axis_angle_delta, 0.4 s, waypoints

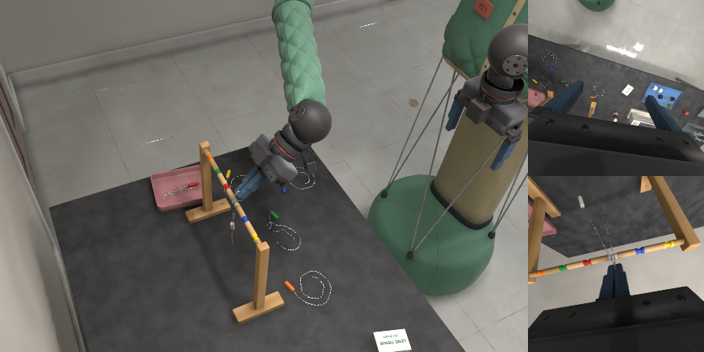R 1017 149 279, 71 -5 -70, 7 100 0, 1. L 638 375 449, 0 0 -100, 0 100 0, 110. Camera 1383 794 1145, -37 -57 -74, -86 50 4

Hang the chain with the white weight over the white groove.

right position: 0.0 -0.1 -1.8; rotation: -0.71 -0.70 -0.03 0.1; gripper: 0.0
left position: 0.0 0.0 0.0; rotation: 0.75 -0.65 0.11 0.1
